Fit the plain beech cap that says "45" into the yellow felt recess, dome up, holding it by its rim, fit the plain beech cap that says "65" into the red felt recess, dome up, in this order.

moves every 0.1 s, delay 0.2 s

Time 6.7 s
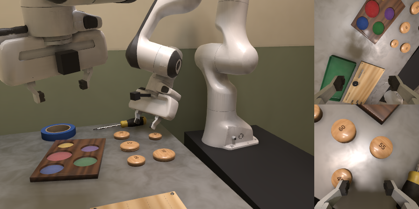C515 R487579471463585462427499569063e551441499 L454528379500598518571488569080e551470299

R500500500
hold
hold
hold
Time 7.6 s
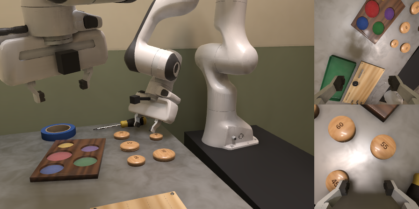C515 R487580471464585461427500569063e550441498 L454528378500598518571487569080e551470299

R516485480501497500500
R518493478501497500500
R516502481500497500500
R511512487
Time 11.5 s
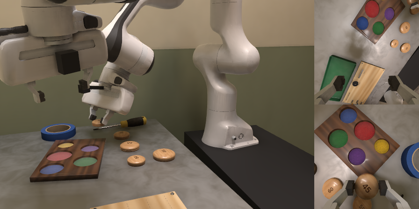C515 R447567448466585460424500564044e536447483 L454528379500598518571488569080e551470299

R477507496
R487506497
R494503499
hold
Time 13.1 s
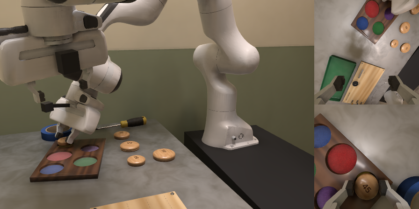C515 R427579439466585460424500565044e522458470 L454528379500598518571488569080e551470299

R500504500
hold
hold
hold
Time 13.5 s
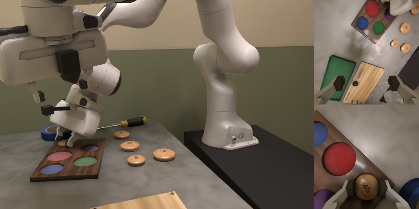C515 R427580439465585460424500565044e522459469 L454528379500598518571488569080e551470299

R500501500500500500511
hold
hold
hold
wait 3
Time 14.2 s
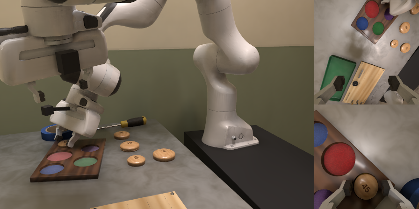C515 R427580439466585460424500565055e521459469 L454528379500598518571487569080e551470299

hold
R501494500
R503486499
R512475498500499500500
R522469496500496500500
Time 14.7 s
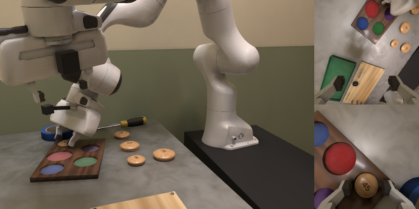C515 R428577439466585460424500565055e523458470 L454528379500598518571487569080e551470299

R533471495500495500500
R540477494500494500525
R545483493500494500500
R547488492500494500500
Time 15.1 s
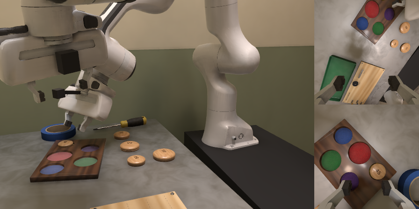C515 R442565437468585457419500559055e535448480 L454528378500598518571487569080e551470299

R549493492500493499500
R549495492500493499500
R549498492500494499500
R549501491500494499500
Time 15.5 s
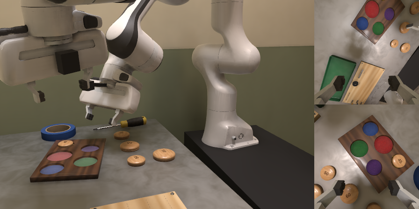C515 R463561434472584454414500551080e547442490 L454528379500598518571487569080e551470299

R549504492500493499500
R549506493500493500500
R549509492500493500500
R547512492500494499500
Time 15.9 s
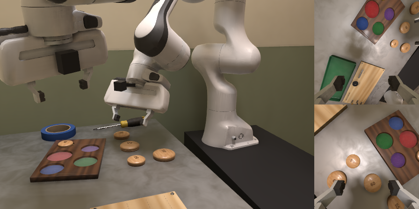C515 R485562431476584451410499543080e555441496 L454528379500598518571487569080e551470299

R540515493500495499500
R532516495500496499500
R521514496
R512511498
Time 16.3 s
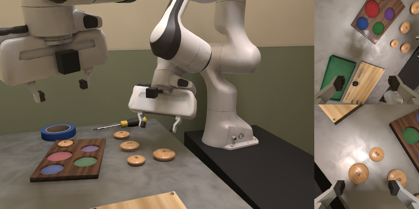C515 R501566428479584450407499537080e558440496 L454528379500598518571487569080e551470299

R505507499
hold
hold
R500505498
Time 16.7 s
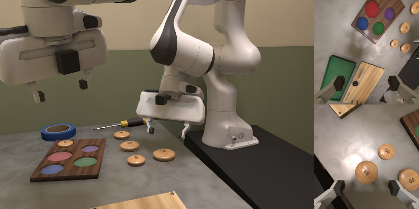C515 R505569428480584450407499536080e557441493 L454528379500598518571487569080e551470299

R499509496
R497514495
R497518494
R498519494500499499500
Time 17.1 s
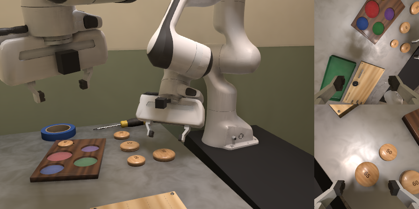C515 R505573426480584450407499535080e554442489 L454528379500598518571488569080e551470299

R498516495
R498512497
R499510498
R500507498
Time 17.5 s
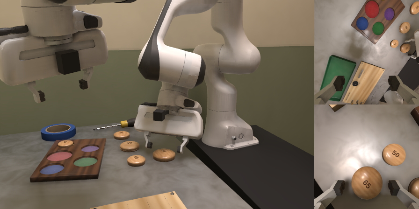C515 R504580424481584450406500535080e548444481 L454528379500598518571488569080e551470299

R500504499
hold
hold
R500500500500500500460
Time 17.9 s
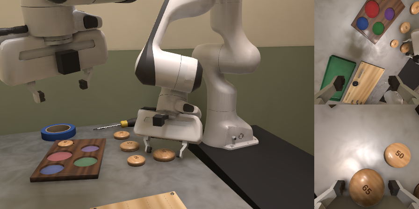C515 R504582424482584449406500535080e547445479 L454528379500598518571487569080e551470299

R500500500500500500460
R500500500500500500460
hold
R500500500500500500460
R500500500500500500490
R500500500500500500490
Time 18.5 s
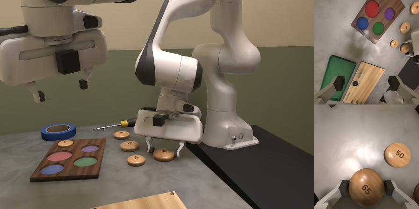C515 R504583424482584449406500535064e547445479 L454528379500598518571487569080e551470299

R500500500500500500490
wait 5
R500494500
R498488500
R492479500500501500500
R484473500500502500500
R472472502500504501500
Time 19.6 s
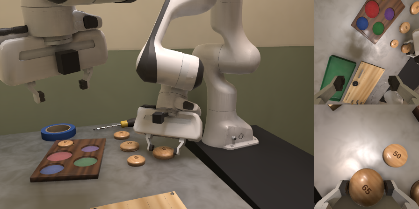C515 R503579424482584449406501535064e550443483 L454528379500598518571488569080e551470299

R460476502500507501500
R452482502500509501500
R450488503500509501500
R448492503500508501500
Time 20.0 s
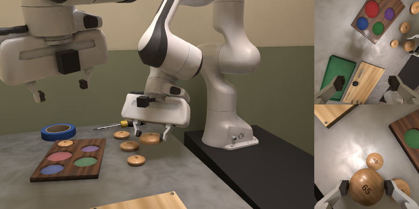C515 R489568424479584451409501542064e551442487 L454528379500598518571487569080e551470299

R448496503500508501500
R448499503500509502500
R448502503500509501500
R448505503500508501500e476513480
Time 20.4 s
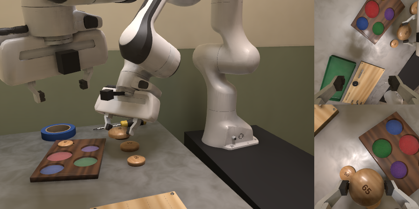C515 R467565425472585454415501553064e543445482 L454528379500598518571488569080e551470299

R450508503500508501500
R456509503500508501500
R464509503500507501500
R475508502
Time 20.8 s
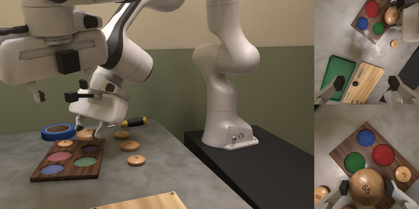C515 R445568426467585458422501563064e532451474 L454528378500598518571488569080e551470299

R486506500500502501500
R494503501
R498501500
hold
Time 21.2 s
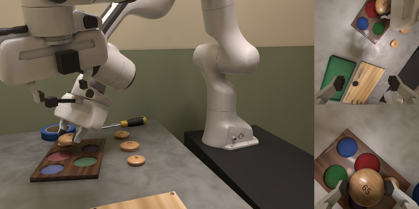C515 R436571426464585460426500567064e528454471 L454528379500598518571488569080e551470299

hold
R497503496
R493505492
R490508489
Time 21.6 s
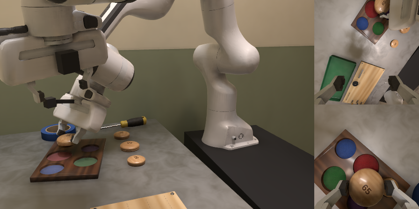C515 R435571426464584460426500568064e527455470 L454528379500598518571488569080e551470299

R490509489
R492510490
R494510493
R497508497
